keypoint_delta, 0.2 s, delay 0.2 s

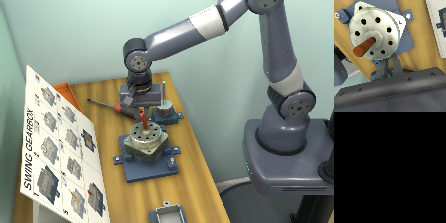R -81 707 819, 0 100 1, -100 0 -2, 14. Base. Camera 791, -1 63 77, 100 1 0

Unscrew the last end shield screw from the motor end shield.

R499501500494500502508500497 B500500500
